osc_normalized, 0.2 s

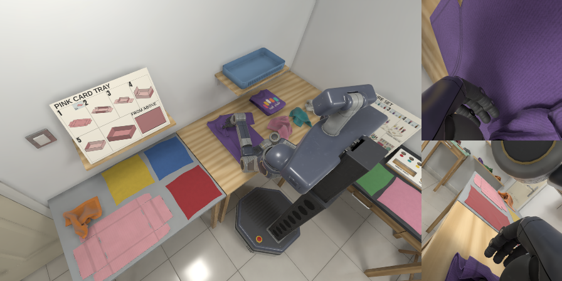R 287 93 35, 11 46 -88, 3 88 47, 30, tips 15 25 124, 21 69 125, 4 69 125, -13 70 121, -28 72 109. L 607 7 35, 55 43 -71, -15 89 43, 29, tips 15 -25 125, 21 -69 126, 4 -69 125, -13 -69 122, -28 -71 109. Base. Camera -94 700 1225, 45 -36 -81, -60 -80 2

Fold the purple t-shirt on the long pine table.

[0.004, -0.014, 0.029, -0.027, -0.002, -0.001, 0.27, 0.000, -0.007, 0.000, 0.000, 0.007, 0.000, 0.000, 0.007, 0.000, 0.000, 0.000, 0.000, 0.000, 0.000, 0.000, -0.005, -0.016, 0.032, -0.027, -0.002, 0.014, 0.30, 0.000, 0.000, 0.000, 0.000, 0.000, 0.000, 0.000, -0.003, 0.000, 0.000, 0.000, 0.000, 0.000, 0.000, 0.000, 0.000, 0.000, 0.000]
